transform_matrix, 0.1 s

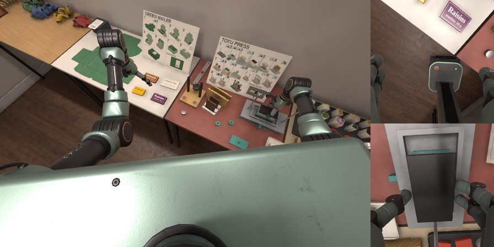R 449 -549 99, -1 -3 -100, 84 -55 1, 60, tips 0 -38 145, 12 39 146, -12 40 147. L 589 193 266, 0 0 -100, 0 -100 0, 126, tips 0 75 145, 12 -74 147, -12 -74 147. Base. Camera 113 -8 832, 39 -4 -92, -11 -99 0
right matrix: 0.548 0.837 -0.007 0.449 0.836 -0.548 -0.030 -0.549 -0.029 0.010 -1.000 0.099; gripper: 0.060; thumb: 0.000 -0.038 0.145; index: 0.012 0.039 0.146; middle: -0.012 0.040 0.147
left matrix: 1.000 0.001 -0.002 0.589 0.001 -1.000 0.001 0.193 -0.002 -0.001 -1.000 0.266; gripper: 0.126; thumb: 0.000 0.075 0.145; index: 0.012 -0.074 0.147; middle: -0.012 -0.074 0.147
base: 0.000 0.000 0.000

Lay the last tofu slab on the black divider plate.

right matrix: 0.548 0.837 -0.007 0.449 0.836 -0.547 -0.030 -0.550 -0.029 0.010 -1.000 0.100; gripper: 0.065; thumb: 0.000 -0.042 0.145; index: 0.012 0.041 0.146
left matrix: 1.000 0.001 -0.001 0.589 0.001 -1.000 0.001 0.193 -0.001 -0.001 -1.000 0.266
